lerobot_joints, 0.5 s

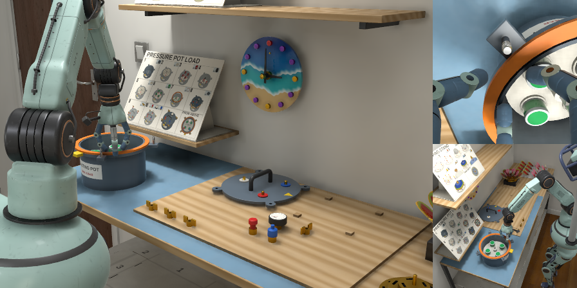R joints -38 32 101 -5 39 -15, 413 326 148, 6 5 -100, 55 83 7, 45, tips 0 -28 147, 29 16 147, -26 14 147. Torso joints 313. Base. Camera -560 -1015 658, 70 65 -29, 68 -74 0
{"j1.pos": -38.1, "j2.pos": 32.0, "j3.pos": 100.7, "j4.pos": -4.9, "j5.pos": 39.2, "j6.pos": -14.8, "grip.pos": 31, "thumb_x.pos": 0.0, "thumb_y.pos": -28.3, "thumb_z.pos": 147.0, "index_x.pos": 29.1, "index_y.pos": 16.5, "index_z.pos": 147.4, "middle_x.pos": -25.5, "middle_y.pos": 14.2, "middle_z.pos": 146.8, "t1.pos": 313.2, "forward.pos": 0.0, "left.pos": 0.0, "turn_left.pos": 0.0}

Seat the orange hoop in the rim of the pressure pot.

{"j1.pos": -38.6, "j2.pos": 30.8, "j3.pos": 97.8, "j4.pos": -5.3, "j5.pos": 44.1, "j6.pos": -11.2, "grip.pos": 28, "thumb_x.pos": 0.0, "thumb_y.pos": -28.3, "thumb_z.pos": 146.3, "index_x.pos": 24.2, "index_y.pos": 13.6, "index_z.pos": 146.2, "middle_x.pos": -24.1, "middle_y.pos": 13.7, "middle_z.pos": 146.9, "t1.pos": 313.1, "forward.pos": 0.0, "left.pos": 0.0, "turn_left.pos": 0.0}
